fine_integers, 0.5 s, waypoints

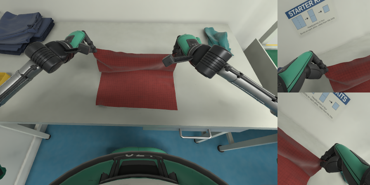R 503 -153 935, 39 3 -92, 92 6 39, 0, tips 15 43 124, 22 52 126, 3 50 126, -13 47 122, -27 48 109. L 530 188 936, 40 -25 -88, -91 -6 -40, 0, tips 12 -47 123, 21 -44 123, 6 -52 128, -13 -47 121, -28 -49 110. Base. Head 0 54. Camera 115 0 1302, 50 0 -87, 0 -100 0
50316,-15332,93464,19395,20708,4293,0,1476,4315,12370,2215,5178,12614,314,4959,12614,-1265,4663,12187,-2711,4842,10908,52963,18797,93598,-20921,20774,-7272,0,1208,-4674,12301,2073,-4408,12344,601,-5186,12807,-1267,-4674,12146,-2782,-4858,10961,0,0,0,-12,9486

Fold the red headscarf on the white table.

46519,-15443,90198,18871,20148,5132,0,1946,7333,10728,1926,3111,11657,486,3834,11983,-1265,4658,12188,-2703,4839,10908,48657,18798,90457,-20145,20280,-8094,0,1859,-7527,10786,1898,-3127,11704,490,-3720,12003,-1262,-4698,12116,-2775,-4855,10962,21,8,-1,-12,9478
